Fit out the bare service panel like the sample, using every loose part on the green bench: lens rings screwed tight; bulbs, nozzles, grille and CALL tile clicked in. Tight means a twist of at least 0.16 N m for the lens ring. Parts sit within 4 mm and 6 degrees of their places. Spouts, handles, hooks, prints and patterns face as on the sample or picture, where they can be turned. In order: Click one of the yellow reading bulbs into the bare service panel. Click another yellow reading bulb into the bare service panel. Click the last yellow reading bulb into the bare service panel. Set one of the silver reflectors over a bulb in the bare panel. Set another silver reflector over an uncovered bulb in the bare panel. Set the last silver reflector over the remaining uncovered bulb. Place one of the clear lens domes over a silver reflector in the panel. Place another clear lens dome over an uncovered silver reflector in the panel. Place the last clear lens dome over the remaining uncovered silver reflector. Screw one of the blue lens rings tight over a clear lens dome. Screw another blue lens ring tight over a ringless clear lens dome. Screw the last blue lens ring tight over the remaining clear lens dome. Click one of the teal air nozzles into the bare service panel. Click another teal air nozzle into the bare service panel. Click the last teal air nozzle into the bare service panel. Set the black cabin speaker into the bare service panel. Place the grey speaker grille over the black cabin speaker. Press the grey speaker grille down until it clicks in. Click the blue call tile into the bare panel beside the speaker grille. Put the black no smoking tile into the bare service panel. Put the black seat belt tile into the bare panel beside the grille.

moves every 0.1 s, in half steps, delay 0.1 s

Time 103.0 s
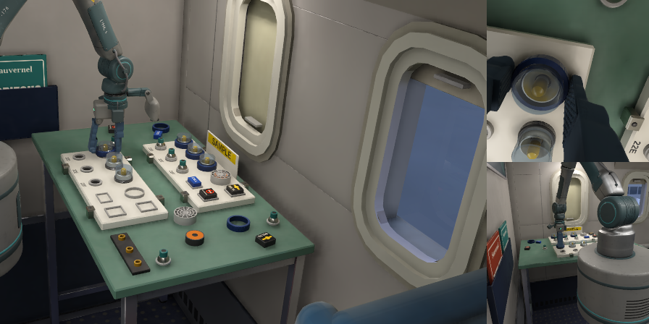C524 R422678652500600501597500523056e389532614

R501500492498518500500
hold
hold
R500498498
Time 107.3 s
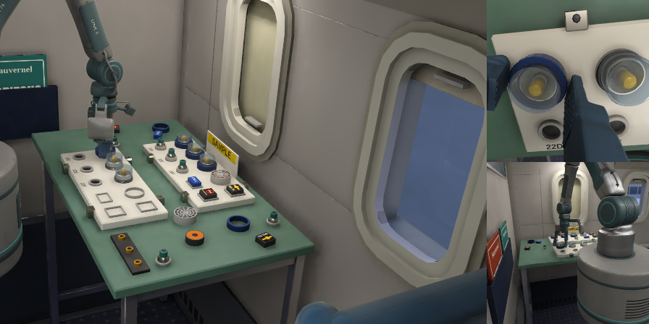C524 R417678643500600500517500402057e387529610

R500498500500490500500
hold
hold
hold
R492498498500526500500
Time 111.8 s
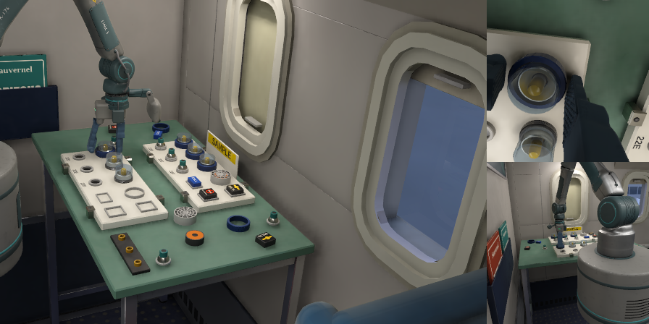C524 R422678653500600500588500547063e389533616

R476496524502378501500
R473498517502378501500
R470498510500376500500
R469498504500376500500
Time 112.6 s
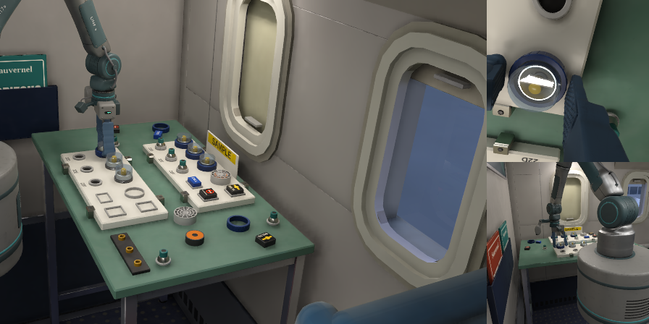C524 R411678656500600500442500581063e383532618

R480498473502378501500
R485496468500376500500
R492498466500376500500
R497498465500376500500
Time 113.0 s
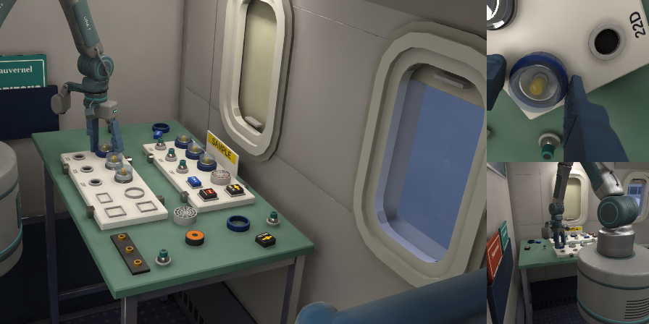C524 R408678651500600501400500509063e381529615

R505498465500378500500
R512496467500378500500
R519498470498376499500
R523498477498376499500
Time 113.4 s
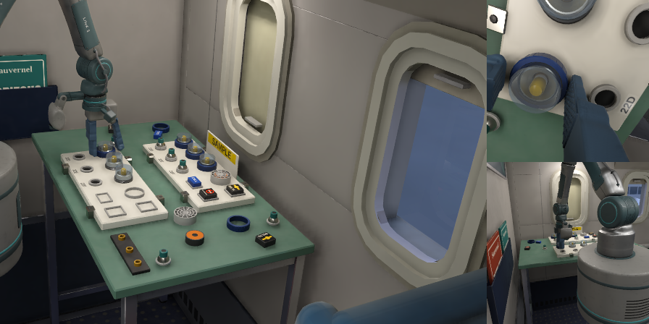C524 R410678645500600501427500431063e383528612

R528498482500376500500
R527496486500386500500
R525498492500404500500
R518498499500428498497
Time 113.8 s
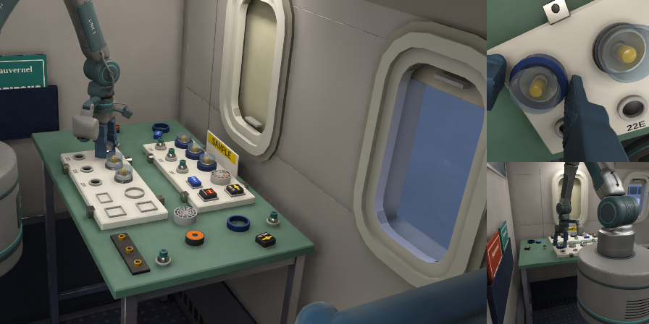C524 R415678642499600500497500400063e386529610

R512498504500450498500
R506496504500470500489
R500498502500486500500
hold
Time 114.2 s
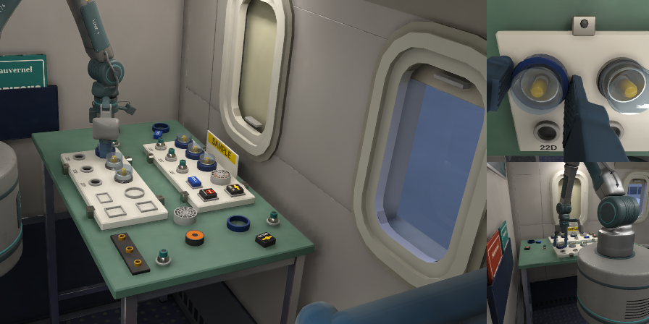C524 R417678643500600500522500402057e387530611

R498498500
hold
hold
R492498498500528500500
R484498498500558500500
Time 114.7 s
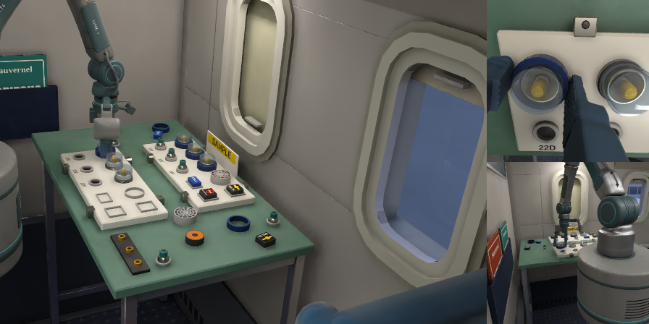C524 R417678643500600500517500401057e387529611

R477498502500590500500
R472498507500612500500
R471498513500624500500
R473498520501626502500
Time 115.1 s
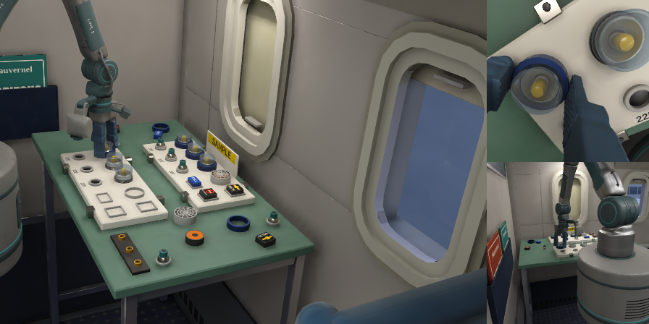C524 R412678643501600499449500414057e384529612

R479498524501626502500
R484498529503626500500
R490498532503628499500
R497498533504628500500
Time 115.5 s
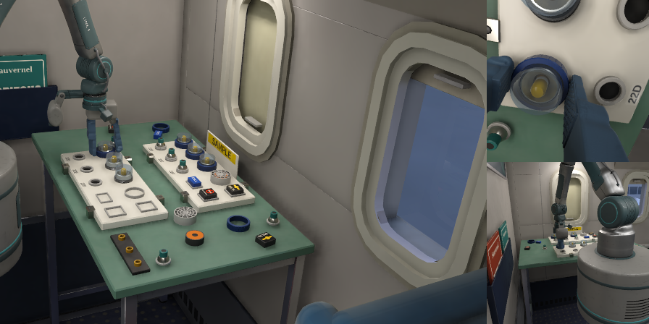C524 R408678648500600498401500484057e382529615

R505498533504626499500
R512498531504626498500
R518498528503626497500
R524498523503626496500
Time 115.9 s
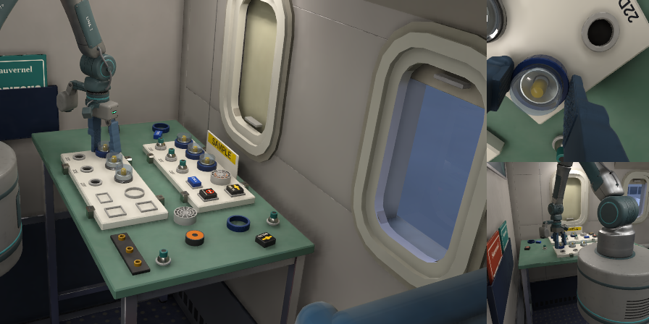C524 R409678654499600499424500565057e383531617

R528498518502626496500
R532498511501628496500
R533498504500628496500
R533498497499626496500
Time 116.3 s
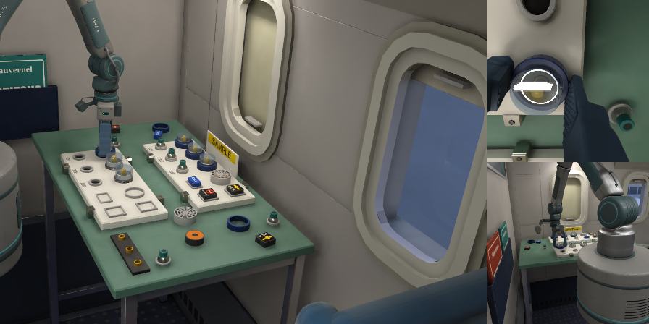C524 R415679657499600500502500600057e385533618

R532498490498626498500
R529498483498626499500
R525498477497628499500
R520498474496624498500
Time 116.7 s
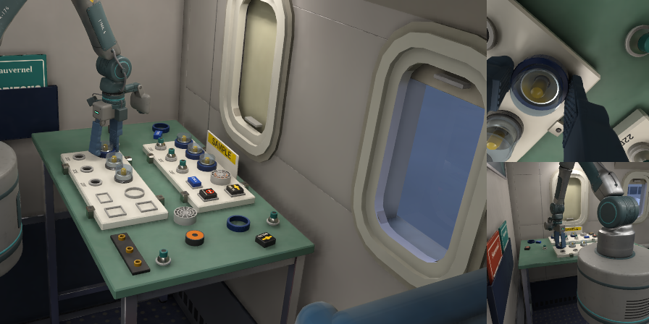C524 R420679655499600501577500563057e388533616

R513498475496606499500
R506498479496580500500
R502498486498544499500
R501498494500518500500
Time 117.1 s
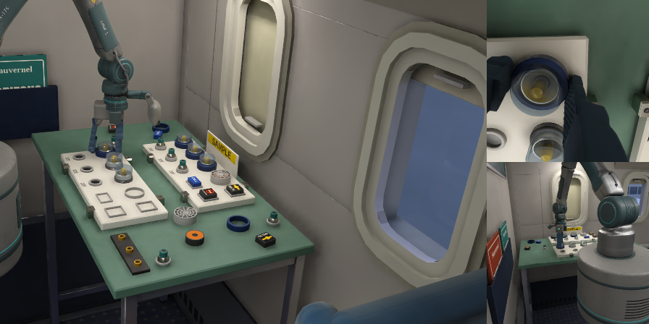C524 R422679651500600500599500511057e389533614

hold
hold
R500498498500500500510
R500498498500500500507
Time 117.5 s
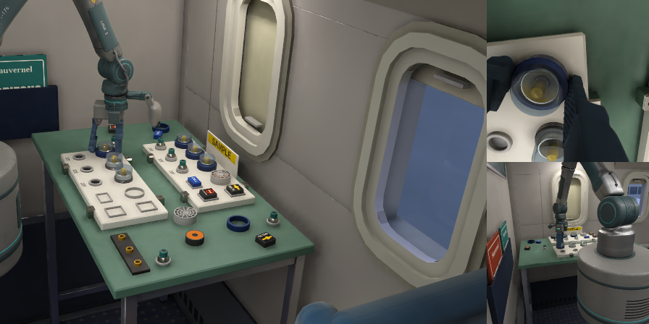C524 R422679651500600500600500509057e389533614

hold
hold
R498496498500496500500
R500496504500474500500
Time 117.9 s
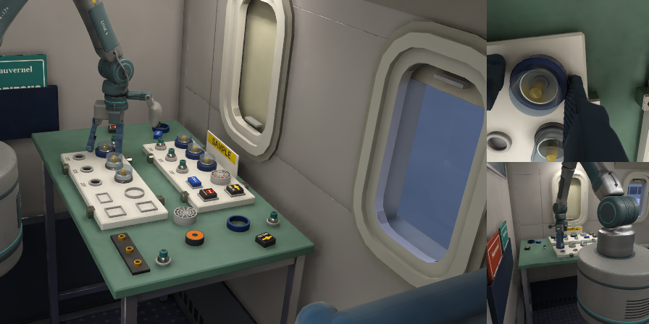C524 R422679651500600500599500510064e389533614

R501498512500446500500
R495498521500414500500
R485498523500390500500
R478498523500378500500
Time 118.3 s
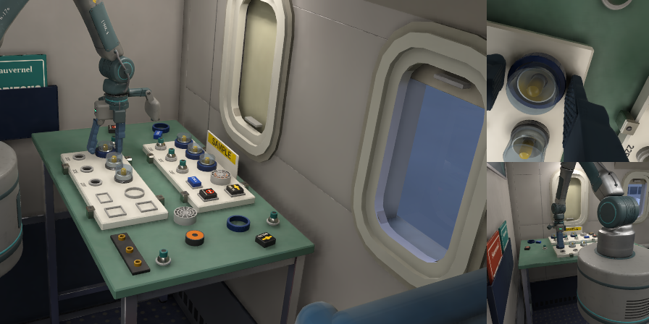C524 R421679655500600500581500559064e388534616

R474498518502376501500
R471498512501378502500
R469496506501378502500
R466496498500378500500
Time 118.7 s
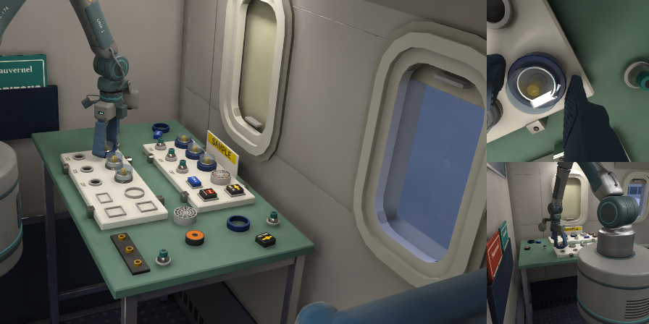C524 R416679658500600500508500600064e385533618

R467496493500376500500
R468498484502376502500
R473498480501376503500
R478498472500378500500
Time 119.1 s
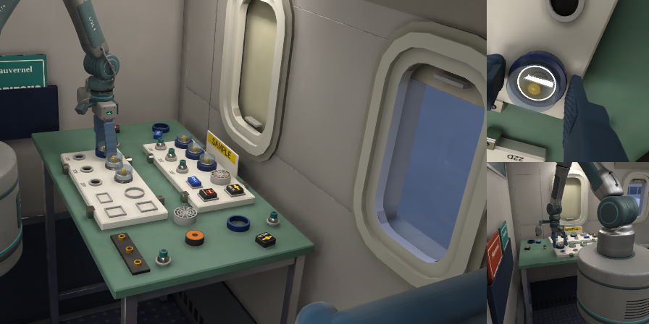C524 R410679656500600500430500571064e382531618

R483498469500378500500
R488496467500378500500
R495498465499376503500
R503498467500376500500
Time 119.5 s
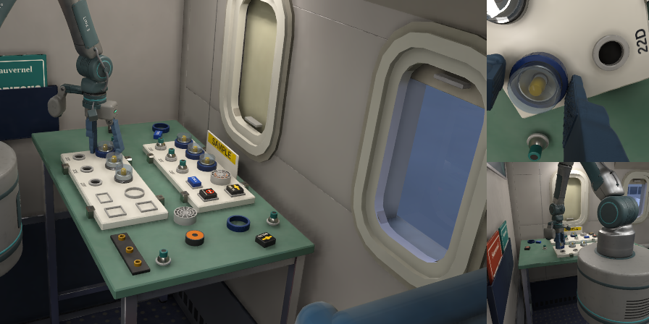C524 R407679650500600500400500494064e382529615

R510498467500378500500
R517496469500378500500
R521496473500376500500
R527498480500376500500
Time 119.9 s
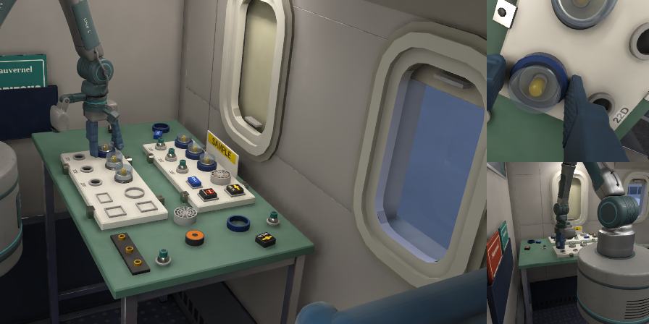C524 R411679644500600500438500421064e384529612

R527498486500380500500
R525498492499398498500
R519498495500420498496
R514498501500444498500
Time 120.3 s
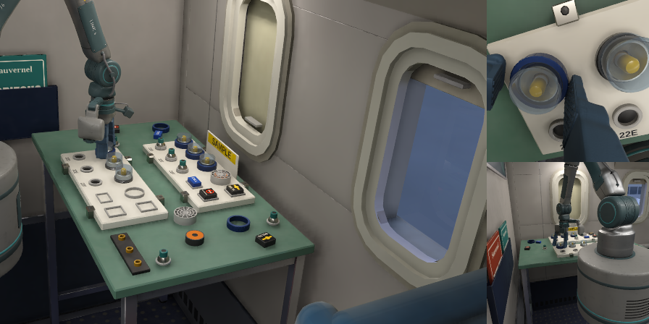C524 R416679642500600500505500400064e387529611

R510498505500464500488
R503498505500482500500
hold
hold
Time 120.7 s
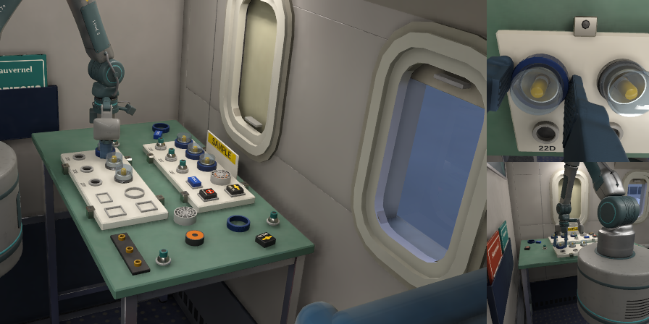C524 R417679643500600500523500403057e387530611

hold
hold
R492498500500526500500
R485498501500556500500
R477498502500590500500
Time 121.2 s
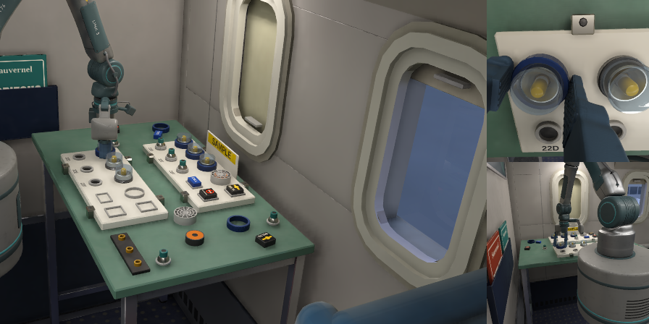C524 R416679643500600500506500400057e387530611

R472498506500610500500
R471498513500622500500
R474498518500624500500
R479498523501624502500
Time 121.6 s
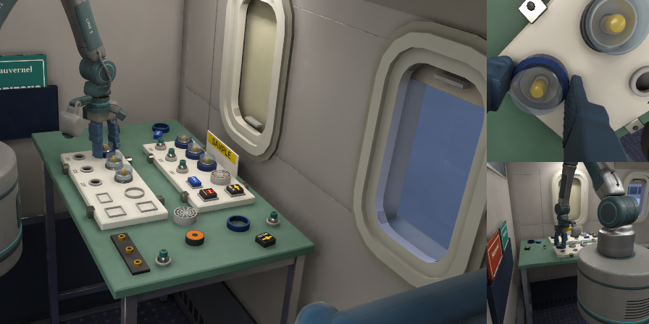C524 R411679644501600499433500425057e384529613

R484498527503624503500
R490498530504624501500
R497498531503624499500
R504498531502624500500
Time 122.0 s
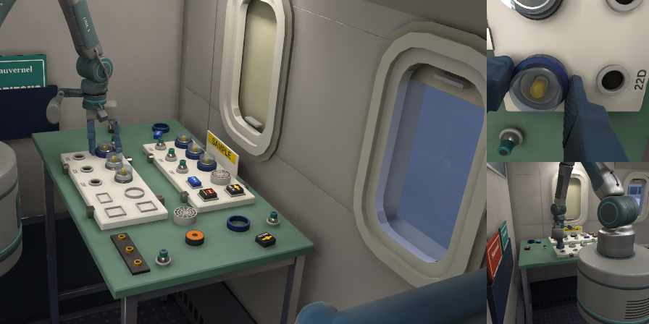C524 R408679650500600498400500500057e382530616

R510498530504624498500
R516498527503624497500
R522498523503624497500
R526498518502624496500
